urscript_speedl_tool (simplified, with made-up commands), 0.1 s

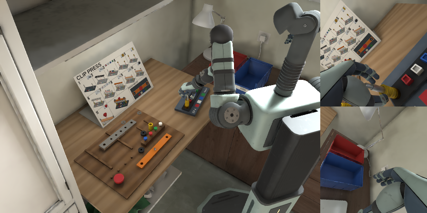R 672 774 1261, 0 100 0, -30 0 95, 81, tips 13 -10 103, 18 89 104, 3 90 105, -11 90 102. L 139 988 1123, 1 100 0, 90 -1 -43, 32, tips 13 -17 104, 20 -61 105, 5 -62 105, -9 -34 55. Base. Camera 1091, 0 69 73, 100 0 0

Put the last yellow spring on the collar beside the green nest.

right: speedl(in_tool([0.000, 0.000, 0.000, 0.00, 0.00, 0.00]), a=5)
right: rq_move(0)
right: set_thumb([0.000, 0.000, 0.000])
right: set_index([0.000, 0.000, 0.000])
right: set_middle([0.000, 0.000, 0.000])
right: set_ring([0.000, 0.000, 0.000])
left: speedl(in_tool([-0.028, -0.009, -0.180, 0.01, 0.00, -0.05]), a=5)
left: rq_move(153)
left: set_thumb([0.000, 0.000, 0.000])
left: set_index([0.000, 0.000, 0.000])
left: set_middle([0.000, 0.000, 0.000])
left: set_ring([0.000, 0.000, 0.000])
set_base([0.000, 0.000, 0.00])
